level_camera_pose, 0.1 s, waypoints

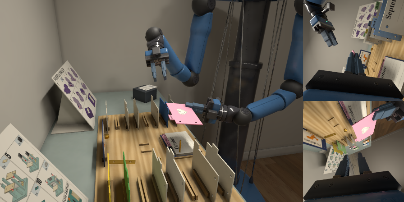R 35 204 800, 11 65 -75, 99 -16 0, 28. L 157 330 803, -98 -14 13, -14 99 7, 2. Base. Camera 489, 0 36 93, 100 -1 0
R509551450511565425599484500028 L539583451402486513486599507002 B500500500

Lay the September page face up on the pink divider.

R519567457508580441600496507028 L540593454400496509497599513000
